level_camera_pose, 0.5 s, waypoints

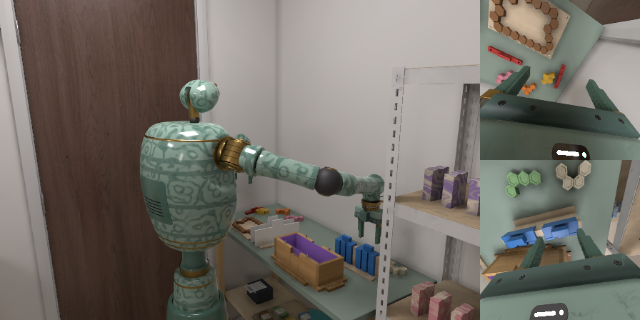R 489 596 1274, 1 100 -1, 55 -1 -83, 64. L 4 520 1879, 0 100 0, -68 0 73, 110. Base. Camera 747, 0 21 98, 100 2 0
R622649568501600499555499417064 L501630720500600500432500573110 B500500500

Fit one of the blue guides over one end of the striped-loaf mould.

R622659568501600501555500417064
